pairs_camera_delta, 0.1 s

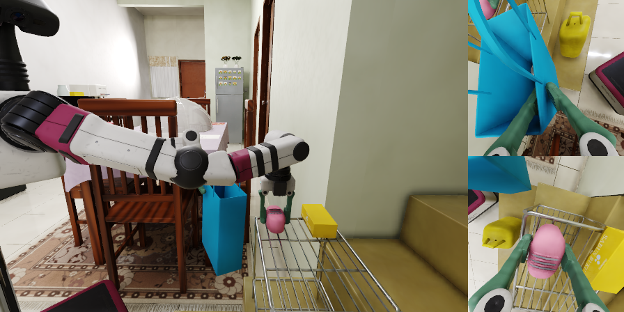R 114 171 602, -1 97 26, 100 2 -2, 48. L -103 124 786, 31 91 -26, -89 19 -41, 2. Camera 663, 1 -97 -26

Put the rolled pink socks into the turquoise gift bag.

R: position x=-1 y=-10 z=-3 grip=-5 | L: position x=+0 y=-1 z=+0 rotation rx=-0.4 ry=+0.2 rz=-0.6 grip=-2
